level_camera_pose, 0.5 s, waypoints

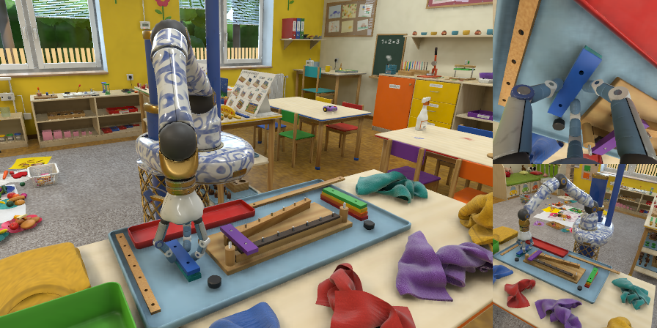R -130 435 634, 0 100 0, 84 0 54, 32, tips 0 -29 147, 18 11 146, -19 12 145. Base. Camera 466, 0 34 94, 100 -1 0
R468609409500600500584500554032t500500500i500500500m500500500 B500500500

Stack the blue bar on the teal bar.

R468609409500600500584500554017t500505498i500496499m499496500
